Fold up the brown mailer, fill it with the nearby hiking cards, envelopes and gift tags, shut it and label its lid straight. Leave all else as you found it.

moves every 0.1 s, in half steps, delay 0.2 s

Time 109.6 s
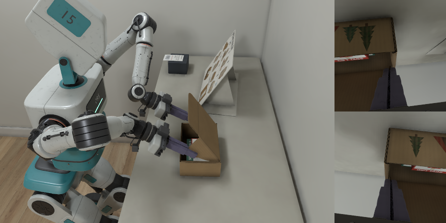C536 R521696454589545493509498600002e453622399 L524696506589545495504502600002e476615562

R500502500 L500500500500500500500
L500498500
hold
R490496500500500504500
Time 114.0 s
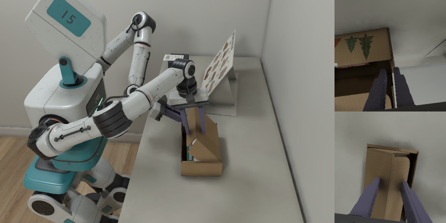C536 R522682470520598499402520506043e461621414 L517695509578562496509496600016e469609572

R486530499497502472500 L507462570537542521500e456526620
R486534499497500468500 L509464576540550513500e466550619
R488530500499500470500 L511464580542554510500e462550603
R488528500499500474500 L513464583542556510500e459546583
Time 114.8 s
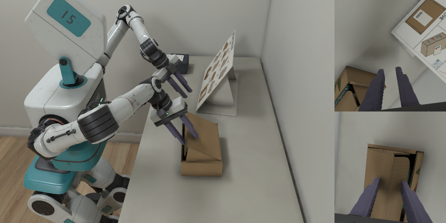C536 R517693471558582496418558505046e453617406 L519679543555584493574456551025e450624615

R478518499503502532500 L486484618526532495500
R480516501502502544500 L476496621516520489500
R486512503502500548500 L467506625510512486500
R488516504502498550500 L463510627508510486500
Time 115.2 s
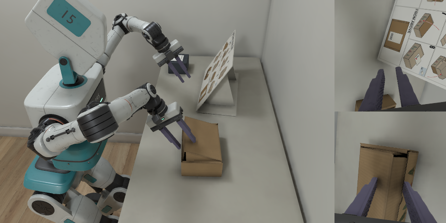C536 R514697470547588497412547506065e455618406 L517676565554584495583448523025e437642629

R492518502504498546500 L463512625506510486500
R494518502505500540500 L464514625506510486500e414628501
R496518502503500532500 L463512627508508486500
R498518502501500520500 L461510629508508486500
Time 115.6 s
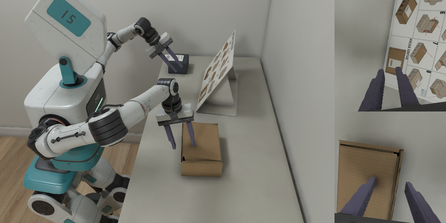C536 R511700471510599500401510507064e462626409 L508678595563577493577438512025e417673634

R500514502500498510500 L461510629508510486500
L461512629506510486500
R504492498502500500500 L463510629506508486500
R512460486506500496500 L463510627509508484500
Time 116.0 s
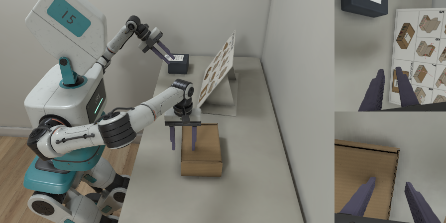C536 R511702471501600500400501507064e464629412 L500680620570571491572430505025e403691629

R531436465510500492464 L463508627509508484500e482520487
R550440436518498493500 L461508627508508486500e496508496
R563460416522498493500 L466508623506508488500e504496502
R561474418522498495500 L470506607506506488500e510488508
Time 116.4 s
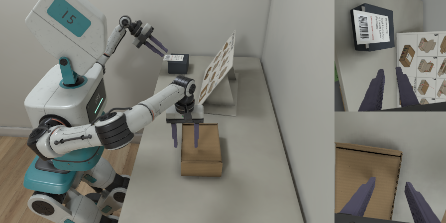C536 R516693466504600506400504507064e461628405 L491683647577563488563423497025e398695626

R548482438516500495500 L477504579506504490500e510486508
R525492469 L490502544
R506498490
hold
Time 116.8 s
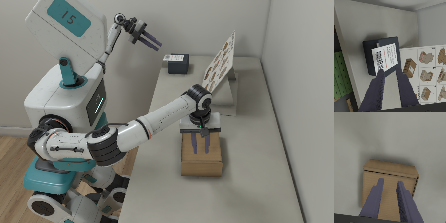C536 R527687450508598521400507507028e458632398 L485685667581557486556418491025e400693627

hold
hold
R500500502
L502498502
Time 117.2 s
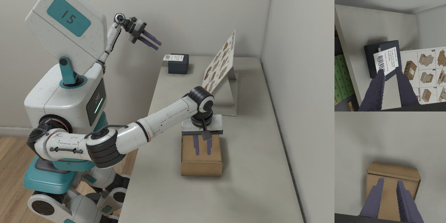C536 R527688450508598520400507507028e458632398 L485685667581557487557418491025e400693627

hold
hold
hold
L508530498
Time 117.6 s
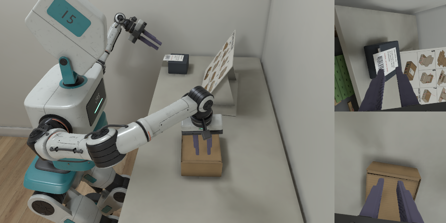C536 R527688450508598520400507507028e458632398 L486684668581557487557418491025e400693627

L518558497
L524572497e497532484
L530570497e503532484
L534548495e506518492
